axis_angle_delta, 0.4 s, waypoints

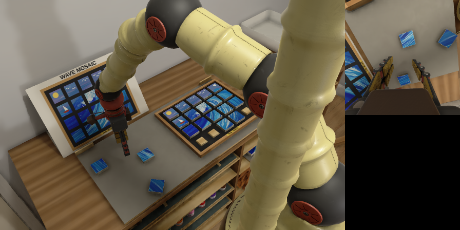R 578 315 96, 1 -1 -100, -100 -2 -1, 59. Base. Camera -160 341 940, 68 -20 -70, -33 -94 -5

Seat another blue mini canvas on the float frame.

position: -0.5 11.3 -2.8; rotation: 0.03 0.00 1.00 17.2
base: 0.0 0.0 0.0
